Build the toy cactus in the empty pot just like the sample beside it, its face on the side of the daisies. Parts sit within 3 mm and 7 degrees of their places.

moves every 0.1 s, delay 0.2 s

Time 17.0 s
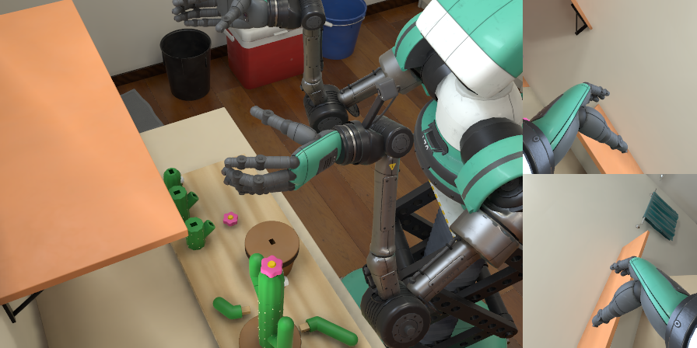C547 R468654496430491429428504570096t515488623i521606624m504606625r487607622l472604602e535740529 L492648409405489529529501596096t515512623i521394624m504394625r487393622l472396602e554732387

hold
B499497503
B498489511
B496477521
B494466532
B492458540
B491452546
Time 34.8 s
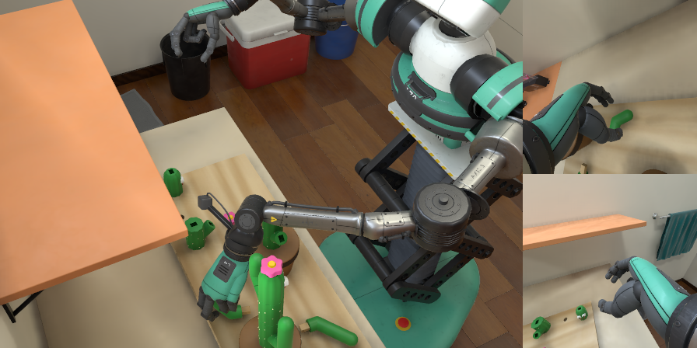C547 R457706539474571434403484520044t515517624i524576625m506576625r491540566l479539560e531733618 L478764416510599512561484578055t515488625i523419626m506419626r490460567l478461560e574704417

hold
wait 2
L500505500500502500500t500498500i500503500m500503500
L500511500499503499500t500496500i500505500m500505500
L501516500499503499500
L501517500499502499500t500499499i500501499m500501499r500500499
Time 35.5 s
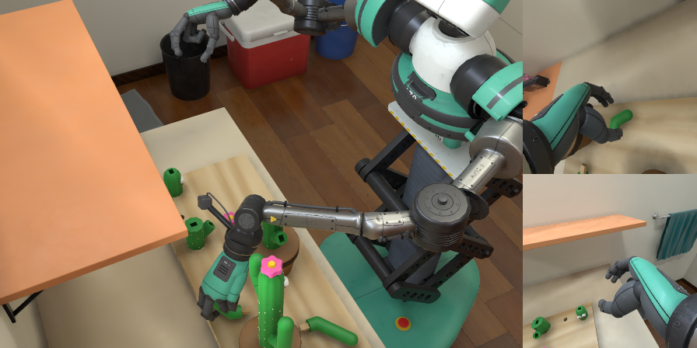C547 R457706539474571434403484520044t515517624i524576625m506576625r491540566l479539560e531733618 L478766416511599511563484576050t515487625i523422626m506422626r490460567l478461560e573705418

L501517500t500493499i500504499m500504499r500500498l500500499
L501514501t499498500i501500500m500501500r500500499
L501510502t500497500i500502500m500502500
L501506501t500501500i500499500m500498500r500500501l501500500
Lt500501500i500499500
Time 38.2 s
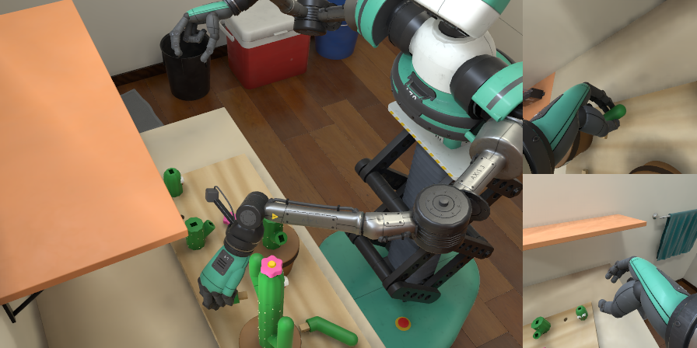C547 R457706539475571434403484520044t515517624i524576625m506576625r491540566l479539560e531733618 L477761424514599508580484558021t516470625i521434626m503435626r490460566l479461559e574703417

L496483546500528500500
L496487549500528500500
L496492551501528500500e492498508
L498496553501527500500e490499510
L499500554501527500500e488502512
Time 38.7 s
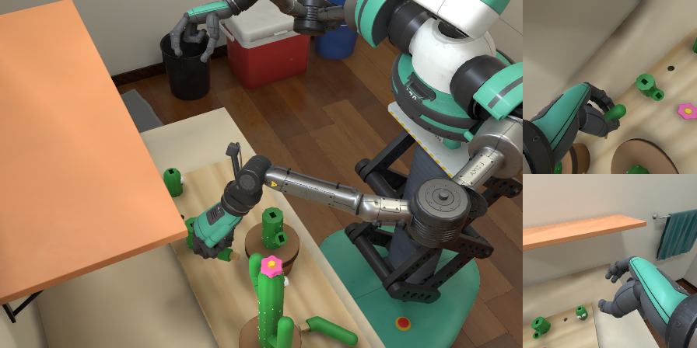C547 R457706539474571434403484520044t515517624i524576625m506576625r491540566l479539560e531733618 L475754446516599501597484517021t516470625i521434626m503435626r490460566l479461559e571701419

L499503555501527500500e487505515
L499507554501527500500e486507517
L499509554501527501500
L500513553500527501500
L500513552500527501500
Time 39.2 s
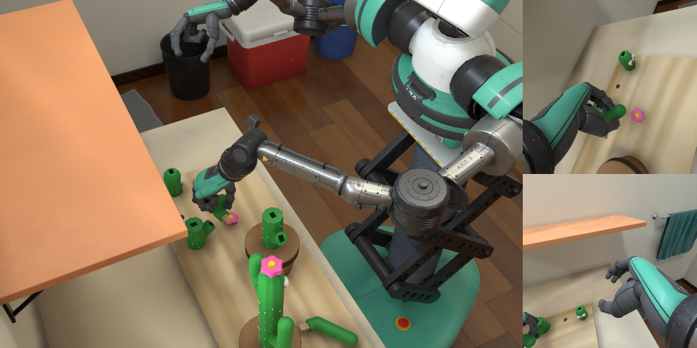C547 R457706539474571434403484520044t515517624i524576625m506576625r491540566l479539560e531733618 L475756474516599494593483468021t516470625i521434626m503435626r490460566l479461559e564704427

L501516550501527500500
L502517547501527500500
L502519540500524500500
L501519531500520501500
L500519519501513501500
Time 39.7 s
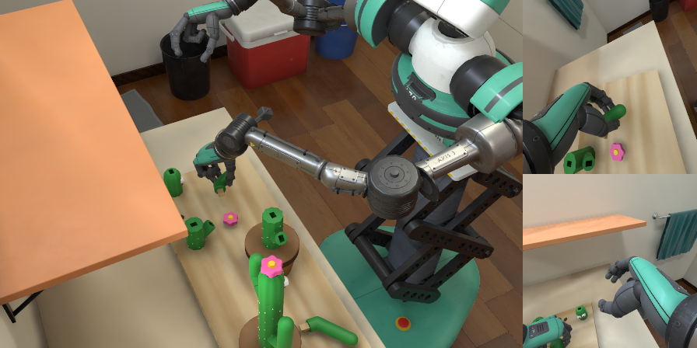C547 R457706539474571434403484520044t515517624i524576625m506576625r491540566l479539560e531733618 L475765499511599488567484428021t516470625i521434626m503435626r490460566l479461559e556710442

L500518510501507500500e498506511
L501515503
L500511500
L501508500
L500504500
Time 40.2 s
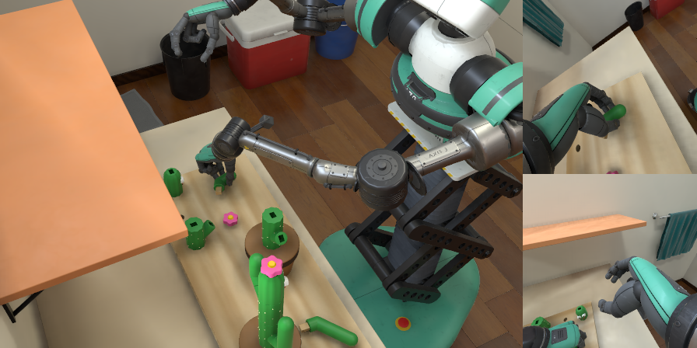C547 R457706539474571434403484520044t515517624i524576625m506576625r491540566l479539560e531733618 L475774505510599488557484420021t516470625i521434626m503435626r490460566l479461559e555714448

hold
hold
R502504498503495503500 Lt498497499i500501499m501501499
R503508496506489508500 L500499500t499499500i500501500m500500499
R505512493509483512500 Lt500501500i500499500m499500500
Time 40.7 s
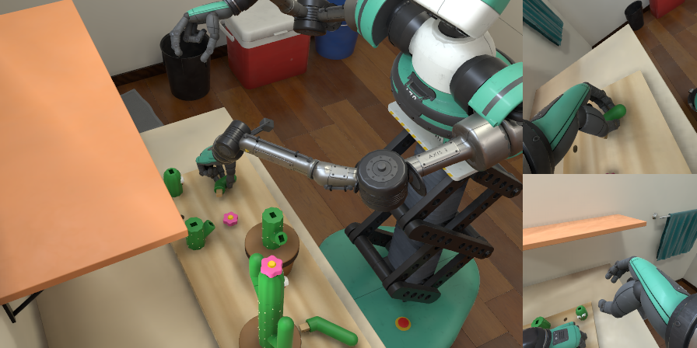C547 R457706539475571434403482517044t515517624i524576625m506576625r491540566l479539560e532733619 L475775505510599488557484420022t516471625i521434626m504434626r490460566l479461559e555715449

R507515492510480514500 L500498500m499499500
R508518491511479515500 L500498500t501501500i500498500m500499500
R509519490511478515500 L500496500t500502500i500498500m500498500
R510520488511478515500 L500493501t500506499i500495500m500495500
R511520488511478516500 L500488501t499510499i501491500m501491500
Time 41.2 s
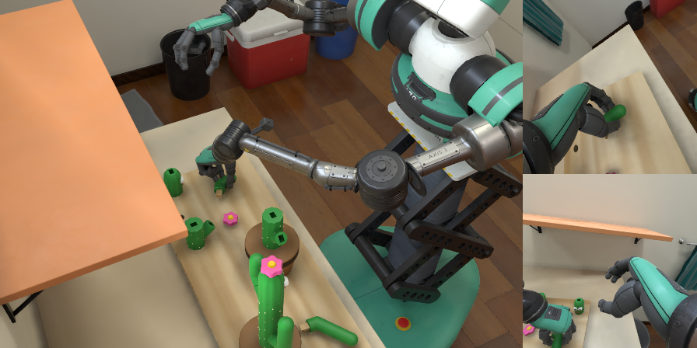C547 R461715535479577440411459478044t515517624i524576625m506576625r491540566l479539560e539736622 L475774505510599488558484420027t517473626i521431626m503432626r490460566l479461559e555714448

R512522488512478516500 L500481501m502493499
R512523488512478516500 L501474499500498501500i502497499m503496499
R513524487512478515500 L504468493502494502500
R513524486511478515500 L510464485503490502500
R513524485511478516500 L516462476505486503500e519484458
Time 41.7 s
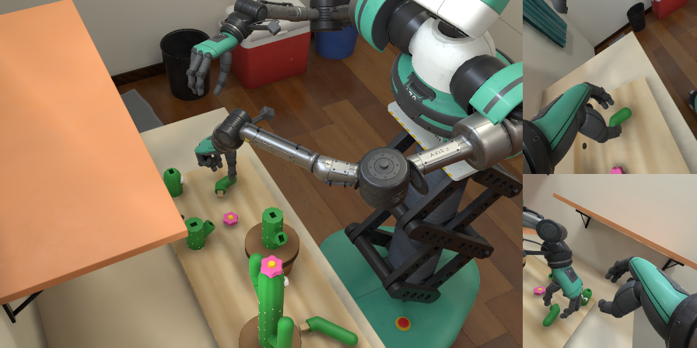C547 R467727529478583449442447438044t515517624i524576625m506576625r491540566l479539560e542735625 L475763504509599489561486422044t516483625i523424625m506423625r490460566l479461559e555710444

R514525485512478516500 L520460469506483504500
R514525486512478516500 L522461464506481504500
R513526486512478515500 L523463462506480504500
R512526486511478515500 L523466460506480504500
R512526487511478515500 L523469458507479504500
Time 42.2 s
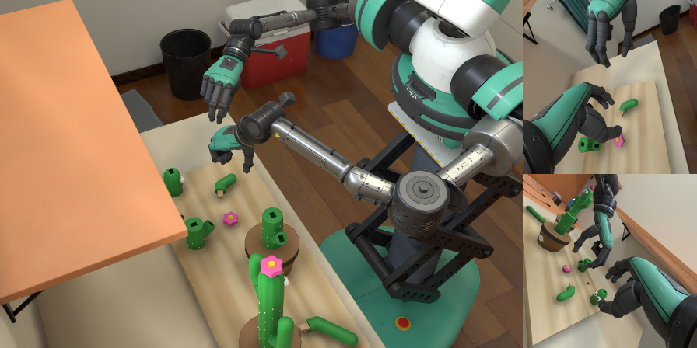C547 R473741521473586458487453413044t515517624i524576625m506576625r491540566l479539560e540734624 L485743489502600500583498444045t516483625i524424625m506423625r490460566l479461559e570703421

R512526487511478516500 L524473456507479504500
R511526487512478516500 L525476454507479505500e547492471
R510526487512478516500 L526481452506478505500
R509525488512479515500 L526485451507477505500
R508523489511480514500 L526492451507477505500
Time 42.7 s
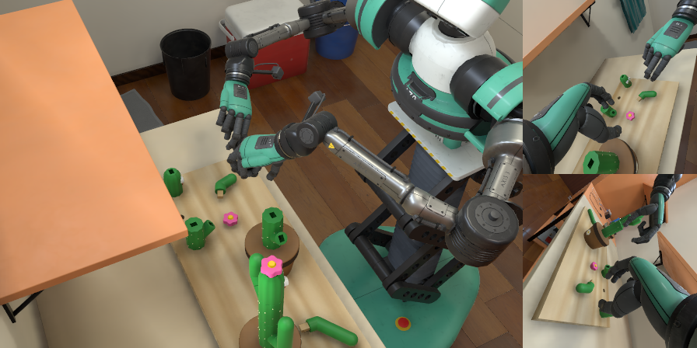C547 R479755514464586464534476409044t515517624i524576625m506576625r491540566l479539560e534736618 L497729466490599512597512480045t516483625i524424625m506423625r490460566l479461559e594700404

R506521491510481513500 L527499450507476505500
R504516493507485510500 L527507451508476505500
R502510496505491506500 L526515454508476505500
R501504498502496503500 L525524458507476505500
L523530462507476505500
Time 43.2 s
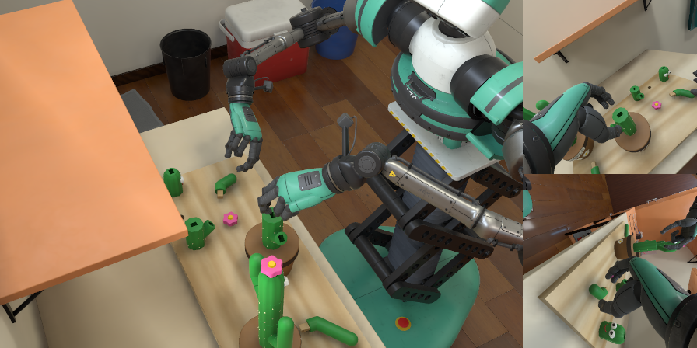C547 R481765510457583465562499421044t515517624i524576625m506576625r491540566l479539560e530738612 L510730440473595518594522525045t516483625i524424625m506423625r490460566l479461559e623701399

L520534469506479504500
L516533477505483504500
L511525485504488503500
L506516491502493501500
L503507496501497500500
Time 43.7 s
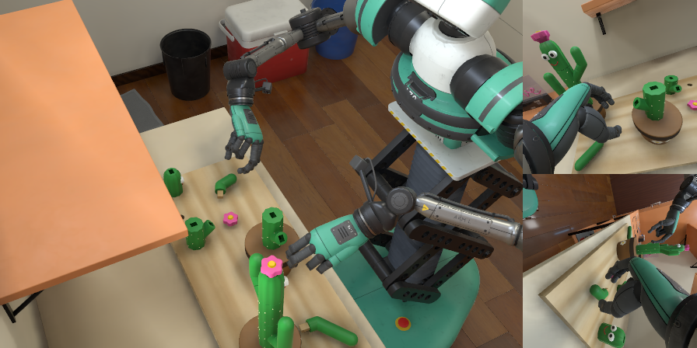C547 R481765510456583465562500422044t515517624i524576625m506576625r491540566l479539560e530738612 L519745426460590516578525558045t516483625i524424625m506423625r490460566l479461559e638701401

L501502499
hold
hold
R499505499500498500500
R498511497500496500500
R496516495
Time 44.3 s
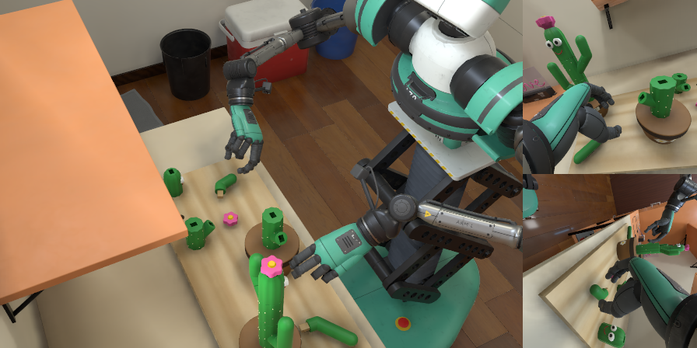C547 R481766510457583465563500422044t515517624i524576625m506576625r491540566l479539560e530738612 L520747425459590516576524560045t516483625i524424625m506423625r490460566l479461559e639701401

R495517494500498501500
R495516494
R495513495
R496509496
R497506498
